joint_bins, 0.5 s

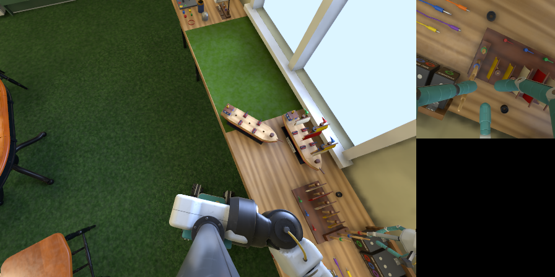R joints 87 136 -84 119 93 -92 -42, 73 -695 323, -1 0 -100, 91 42 -1, 28, tips 0 -20 199, 18 10 199, -18 10 199. Torso joints 475. Base. Camera 26 1 1194, 35 8 -93, 21 -98 -1

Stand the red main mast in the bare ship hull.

128 127 127 126 128 128 127 40 128 128 128 128 128 128 128 128 128 128 128 127 128
